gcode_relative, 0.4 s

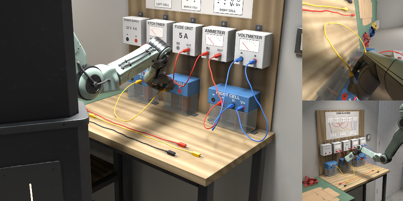R 515 -526 102, 24 -68 -69, 84 50 -20, 0, tips 22 43 129, 25 68 132, 8 54 76, -14 51 67. Base. Camera -955 -41 592, 91 -26 -33, -27 -96 0

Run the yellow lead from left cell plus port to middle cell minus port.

G91 G1 X3.6 Y-5.7 Z0.2 A0.8 B0.5 C0.1 S0.0
